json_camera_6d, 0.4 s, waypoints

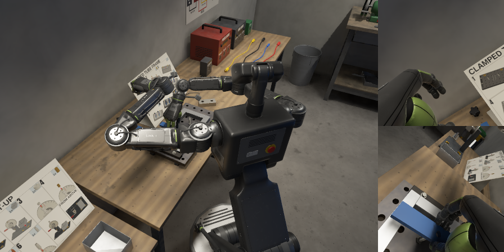R -72 10 1438, 0 76 65, -49 57 -66, 24, tips 15 27 124, 24 65 125, 5 66 125, -10 43 56, -22 42 50. L -233 -162 1356, -31 44 84, 75 66 -6, 50, tips 15 -14 124, 24 -79 125, 6 -79 125, -10 -40 66, -22 -39 60. Base. Camera 1892, 1 -76 -65
{"right": {"position": [-0.072, 0.010, 1.438], "rotation": [0.871, 0.321, -0.371, -0.491, 0.567, -0.662], "gripper": 0.024, "thumb": [0.015, 0.027, 0.124], "index": [0.024, 0.065, 0.125], "middle": [0.005, 0.066, 0.125], "ring": [-0.010, 0.043, 0.056], "little": [-0.022, 0.042, 0.050]}, "left": {"position": [-0.233, -0.162, 1.356], "rotation": [0.582, -0.615, 0.532, 0.753, 0.655, -0.065], "gripper": 0.050, "thumb": [0.015, -0.014, 0.124], "index": [0.024, -0.079, 0.125], "middle": [0.006, -0.079, 0.125], "ring": [-0.010, -0.040, 0.066], "little": [-0.022, -0.039, 0.060]}, "base": [0.000, 0.000, 0.000]}

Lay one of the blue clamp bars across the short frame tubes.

{"right": {"position": [-0.073, 0.016, 1.441], "rotation": [0.874, 0.320, -0.365, -0.486, 0.564, -0.668], "gripper": 0.009, "thumb": [0.019, 0.064, 0.109], "index": [0.021, 0.045, 0.118], "middle": [0.005, 0.047, 0.117], "ring": [-0.010, 0.044, 0.056], "little": [-0.022, 0.042, 0.050]}, "left": {"position": [-0.231, -0.164, 1.357], "rotation": [0.583, -0.615, 0.531, 0.751, 0.657, -0.063], "gripper": 0.051, "thumb": [0.015, -0.014, 0.124], "index": [0.024, -0.080, 0.125], "middle": [0.006, -0.080, 0.125], "ring": [-0.010, -0.040, 0.066], "little": [-0.021, -0.039, 0.060]}, "base": [0.000, 0.000, 0.000]}
